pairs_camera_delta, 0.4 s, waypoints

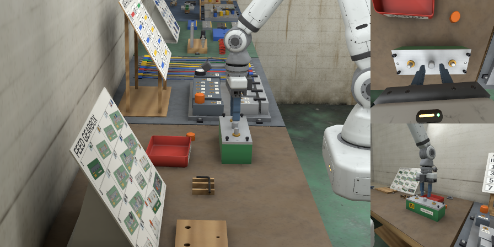R 146 -27 1814, -1 94 33, -6 -33 94, 36. Base. Camera 672, 1 -95 -33

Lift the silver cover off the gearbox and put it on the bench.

position x=+0 y=+2 z=-2 rotation rx=-0.2 ry=+4.4 rz=+1.5 | base forward=+0 left=+0 turn_left=+0.0
